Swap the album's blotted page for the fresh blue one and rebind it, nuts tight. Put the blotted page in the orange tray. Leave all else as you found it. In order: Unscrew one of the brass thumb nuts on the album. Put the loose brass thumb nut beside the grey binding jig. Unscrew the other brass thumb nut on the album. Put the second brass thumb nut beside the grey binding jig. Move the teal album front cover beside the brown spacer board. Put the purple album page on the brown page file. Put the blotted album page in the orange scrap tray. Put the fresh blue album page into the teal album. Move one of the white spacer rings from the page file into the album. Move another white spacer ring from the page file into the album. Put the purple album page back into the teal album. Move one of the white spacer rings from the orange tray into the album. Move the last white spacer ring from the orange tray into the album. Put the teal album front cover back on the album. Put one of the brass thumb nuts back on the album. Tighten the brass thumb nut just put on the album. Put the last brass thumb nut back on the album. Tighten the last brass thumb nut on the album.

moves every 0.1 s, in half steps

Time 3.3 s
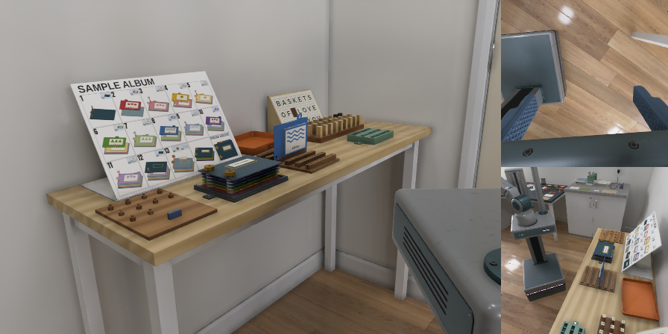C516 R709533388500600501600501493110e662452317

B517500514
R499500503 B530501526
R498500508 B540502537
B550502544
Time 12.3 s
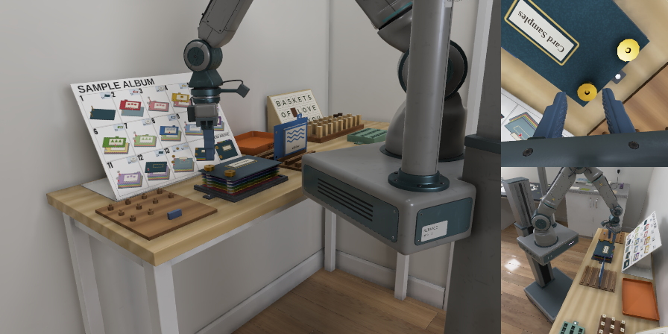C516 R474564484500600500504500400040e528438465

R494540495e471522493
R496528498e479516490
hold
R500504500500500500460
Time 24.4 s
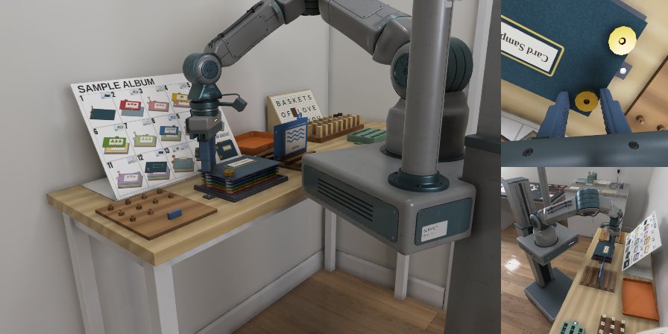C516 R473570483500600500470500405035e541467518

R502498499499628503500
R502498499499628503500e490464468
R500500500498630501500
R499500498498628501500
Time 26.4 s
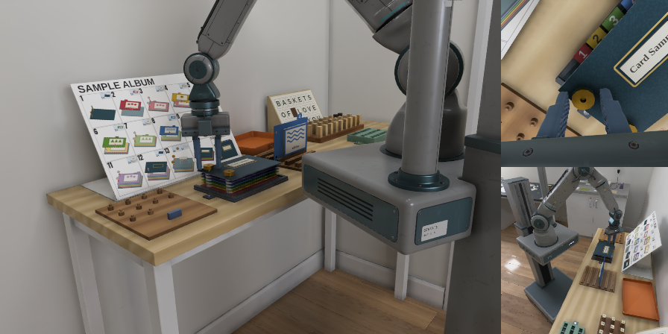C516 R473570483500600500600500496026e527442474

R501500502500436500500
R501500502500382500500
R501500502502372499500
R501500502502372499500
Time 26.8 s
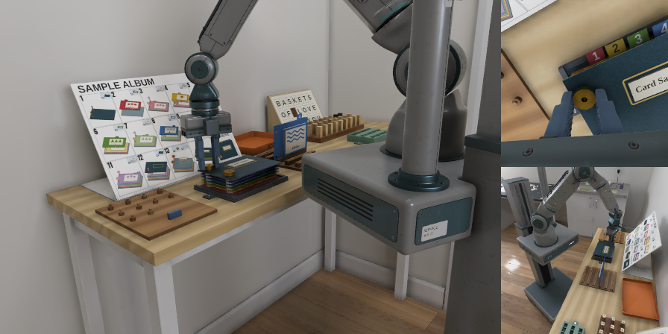C516 R473570483500600500584500554025e529443481

R501500502502372499500e515514550
R501500502502372499500
R499500503502372499500
R498500501502372499500
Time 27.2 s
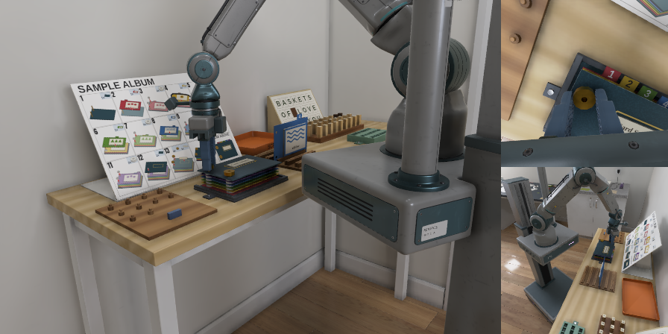C516 R473570483500600500511500599025e532446490

R498500501502372499500
R500500500502372499500
R500500500502372499500e515528550
R500500500502372499500
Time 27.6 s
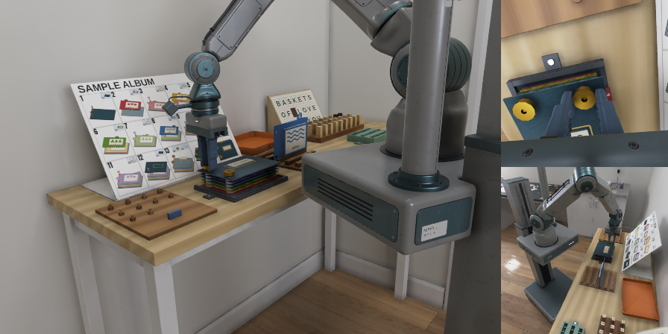C516 R473570483500600500429500570024e535451500

R500500500500372500500
R500500500499372498500
R500500500499372498500
R500500500501372497500e514536544
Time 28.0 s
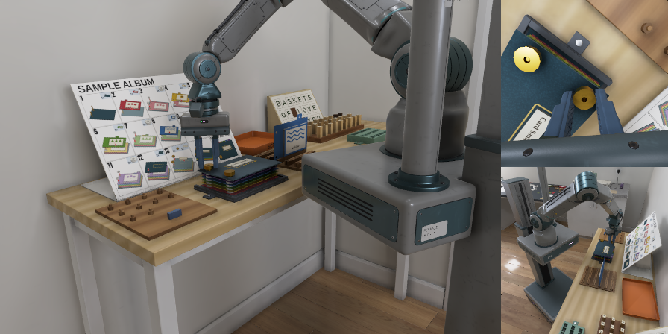C516 R473570483500600500401500489024e538457509

R502500499502372499500
R503500501502372499500
R503500501501372497500e510538535
R503500501502372496500
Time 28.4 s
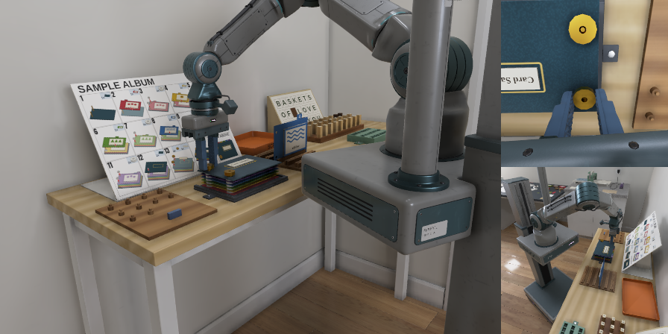C516 R473570482499600500447499415024e540464516

R503500501502372496500
R504500502502372496500e508538529
R504500502501380497500
R504502502502422499500
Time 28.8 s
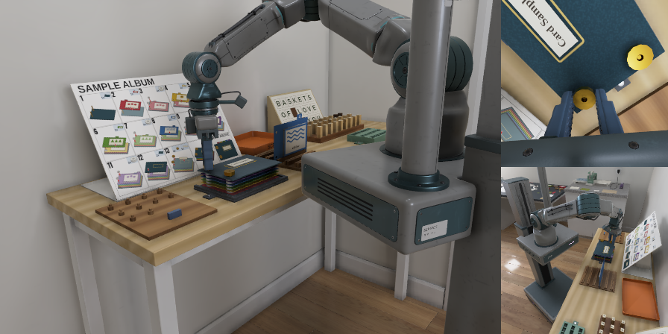C516 R473570482500600499531500405024e542472522

R504502502502468499500
hold
hold
R500500500500500500500
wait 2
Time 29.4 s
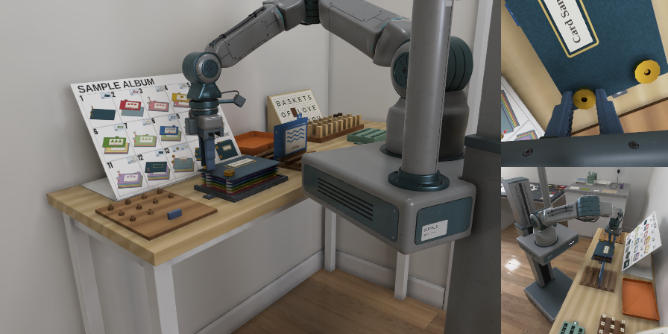C516 R473570482499600499545500411024e542473523

hold
R504500502500550500510
R505500504500600500500
R503500501500628500500e493464476
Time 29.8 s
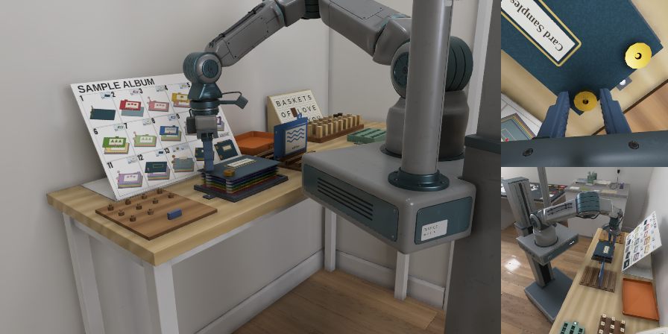C516 R473570483500600500503500400034e542470521

R500500500501628502500
R499500498501628502500
R501498497499628503500
R502498499498628501500e493466469
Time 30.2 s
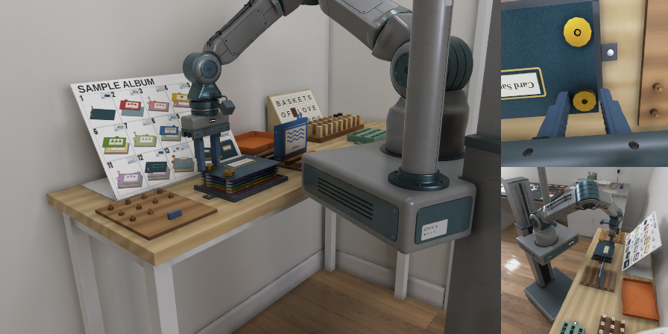C516 R473570483500600500424500435034e539462514

R501500502498628501500
R500500500498628501500
R500500500501628502500
R500498500501628502500e489468459
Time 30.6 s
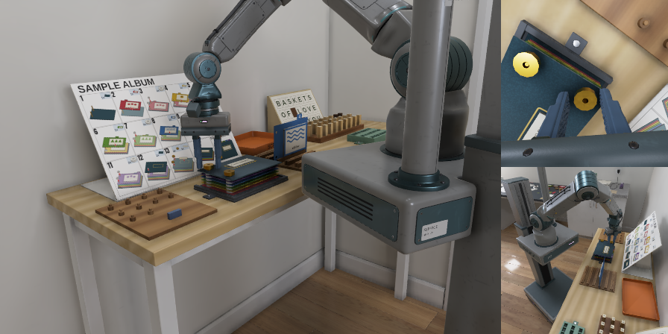C516 R473570483500600500402500519034e537455507

R500498500498628501500
R502500499498628501500
R500500500498628501500
R500500500500628500500
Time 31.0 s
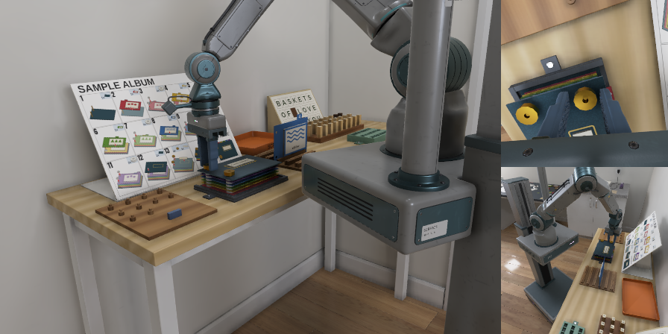C516 R473570483500600500453500588034e535449498

R500498500500628500500
R502498499500628500500
R502500499498628501500
R500500500498628501500
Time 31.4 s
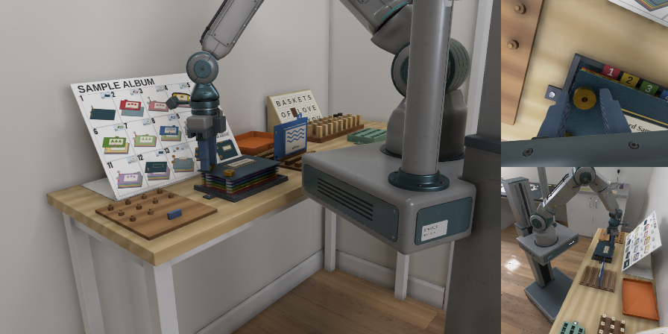C516 R473570483500600499540501592034e532445488

R500500500500628500500
R499498498500628500500e488488458
R502500499500628500500
R503500501500628500500
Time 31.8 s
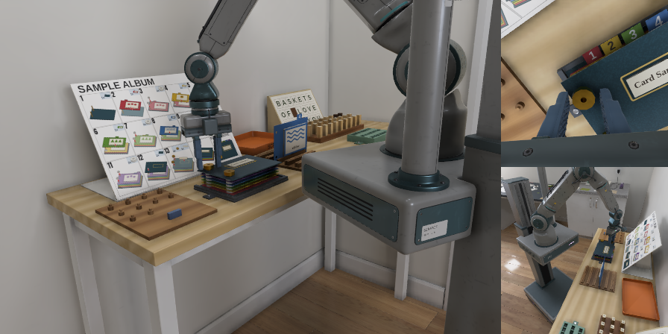C516 R473570484500600500597500526034e529442479

R502500499500610500466
R499500498500528500500
R503500501500436500500
R501500502500384500500
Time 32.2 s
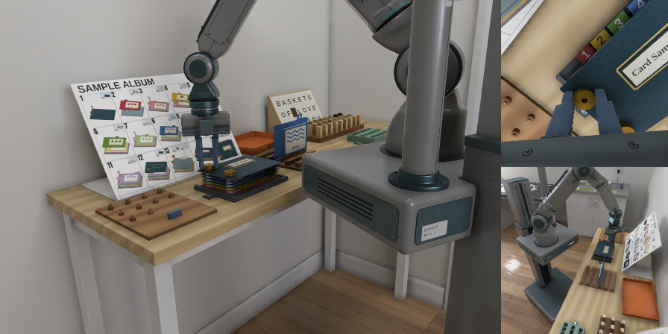C516 R473570483500600500597500523023e528442476

R501500502500372500500e515510550
R501500502502370499500
R501500502502372499500
R501500502502372499500e515516550
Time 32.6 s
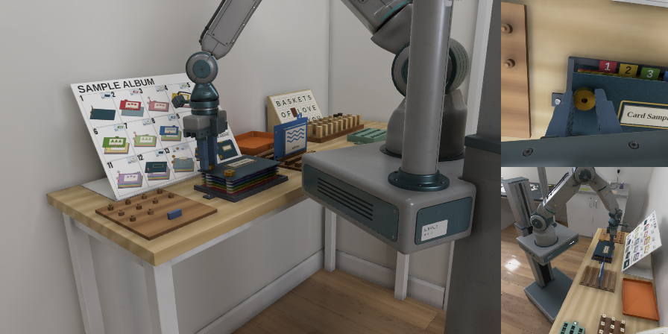C516 R473570483500600500543500590023e531444485

R501500502500372500500
R501500502502372499500
R501500502502372499500
R501500502502372499500
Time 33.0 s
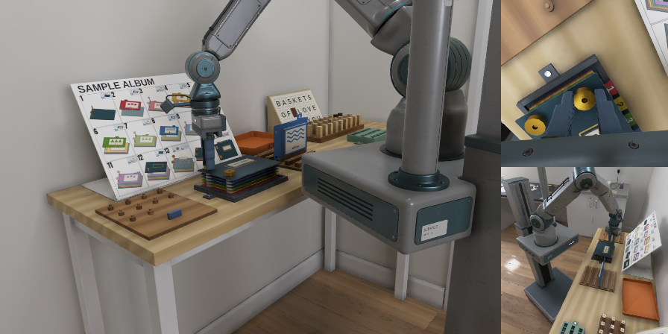C516 R473570483500600500456500590023e534448495

R501500502502372499500e514528549
R501500502502372499500
R501500502502372499500
R501500502502372499500
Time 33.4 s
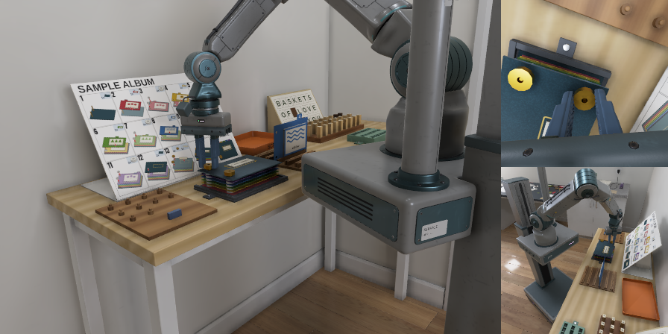C516 R473570483499600499402500522023e537454505

R501500502502372499500e510538542
R501500502502372499500
R501500502502372499500
R501500502502372499500e510538535
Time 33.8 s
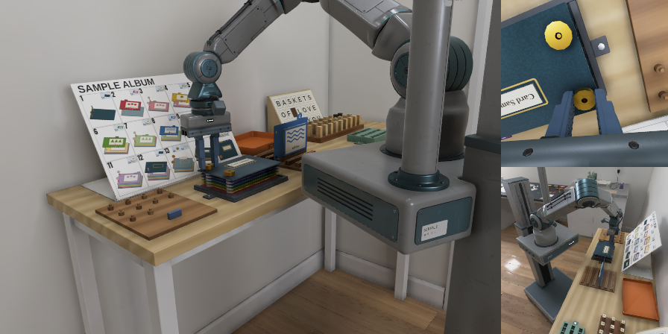C516 R473569483499600499422499437023e539461513

R501500502502372496500
R501500502502372496500
R501500502502372496500e506538530
R501502502502372499500
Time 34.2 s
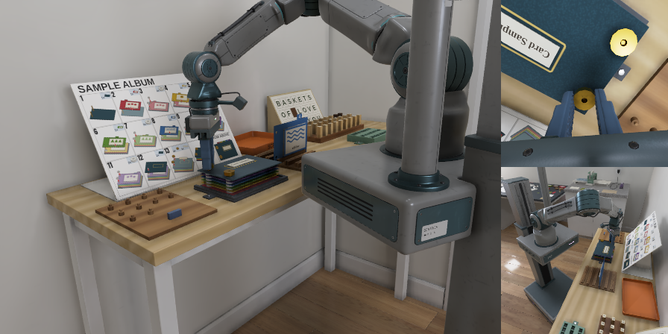C516 R473569482500600500500500400023e541468520

R503502501502380499500
R503502501502422499500
R503502501502468499500
R502502503502494499500
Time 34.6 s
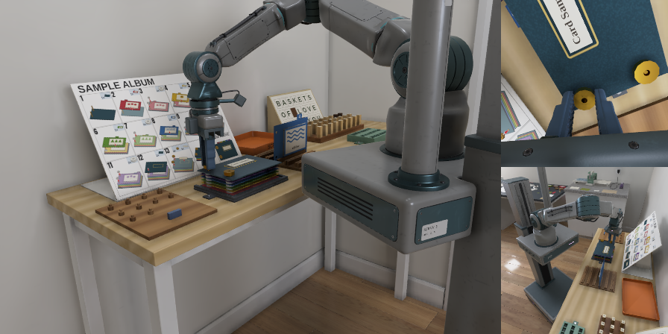C516 R473569482499600499545500411023e542473523

hold
hold
R500500500500500500500
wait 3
R501500502502552499512
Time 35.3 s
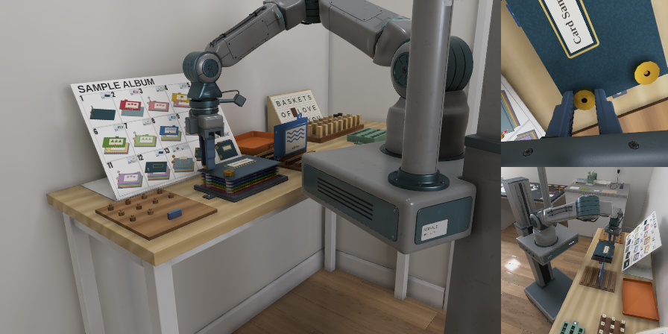C516 R473569482499600499544500410023e542473523

R503500501500602500500
R502500499500628500500e493466476
R503500501499628503500
R500500500499628503500
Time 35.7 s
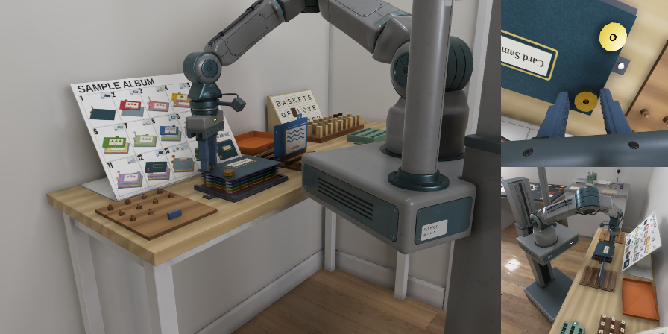C516 R473570483500600500459500409035e541466518

R499498498499628503500
R500500500498628501500
R500500500498628501500e489468466
R500500500498628501500
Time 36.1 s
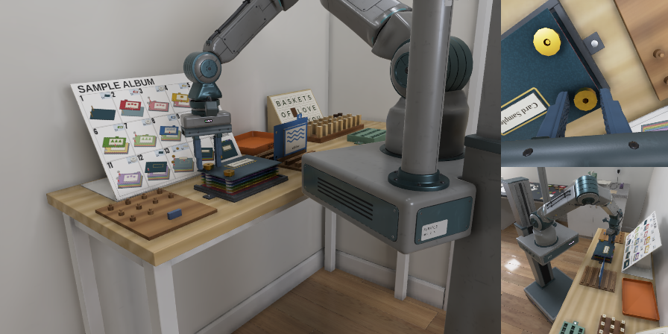C516 R473570483500600499403499475035e539459511

R500498500500628500500
R500498500500628500500
R502498499500628500500
R502500499499628503500e489472459
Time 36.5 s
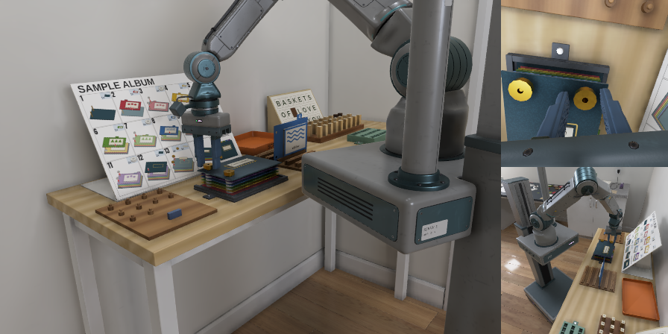C516 R473569483500600500420500560035e536452502

R502500499499628503500
R502500499498628501500
R500500500498628501500
R500500500500628500500
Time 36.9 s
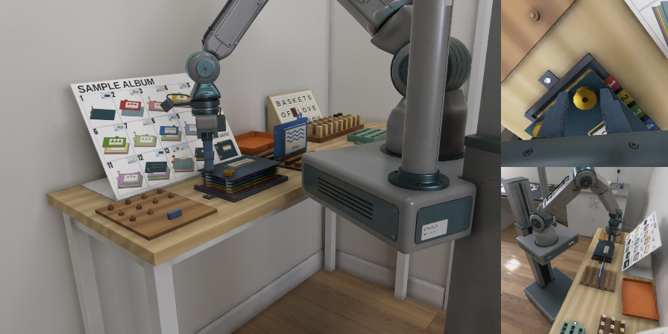C516 R473570483499600500497500600035e533447493

R500500500500628500500
R499498498498628501500
R502498499498628501500
R502498499500626500500
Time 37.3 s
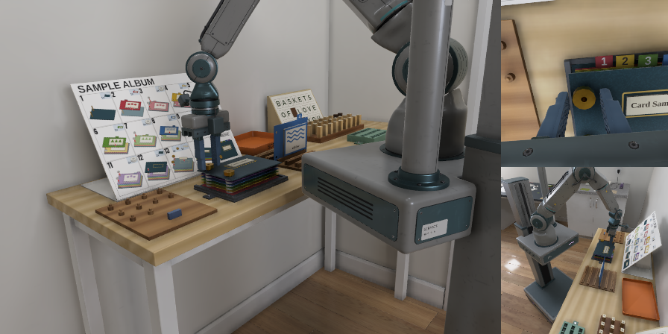C516 R473569483500600500576500565035e530443483

R502500499500626500500
R499500498498628501500
R500500500498612501465e490496468
R500500500500528500500
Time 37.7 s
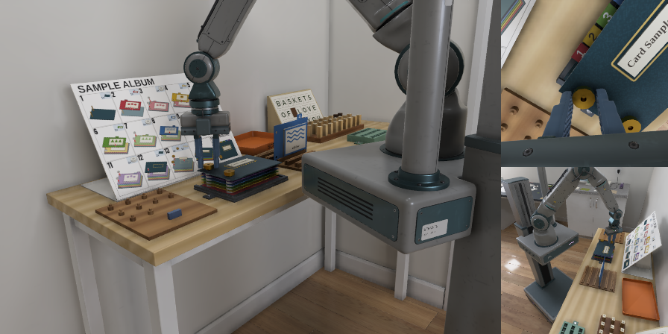C516 R473569483500600500600500491025e527441475

R501500502502436499500
R501500502500384500500
R501500502502372499500
R501500502502370499500e515512550
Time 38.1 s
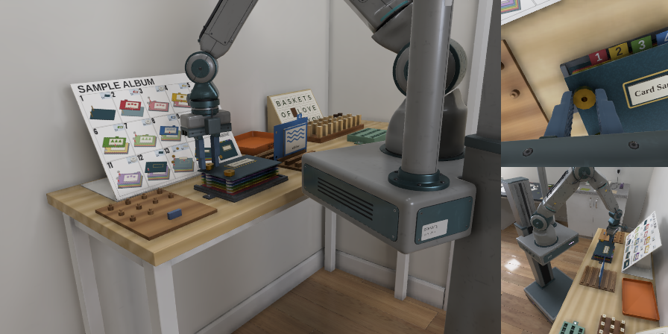C516 R473569483500600500578500563025e529442481

R501500502502370499500
R501500502502372499500
R501500502502372499500
R500500500502372499500
